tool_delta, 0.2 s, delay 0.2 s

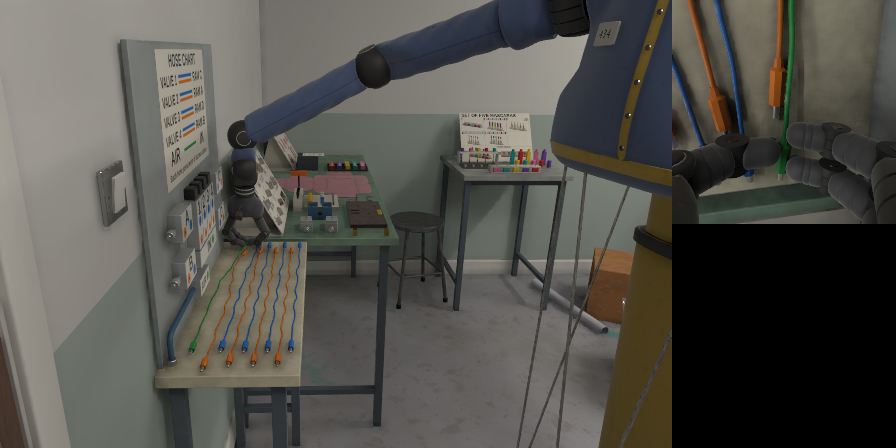R -279 590 1545, -5 98 18, -99 -7 14, 4, tips 0 -14 159, 15 11 160, -15 13 161. Base. Camera 606, 0 32 95, 100 -1 0

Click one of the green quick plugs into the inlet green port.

R497501478500500500496t500506497i500495497m500493496 B500500500
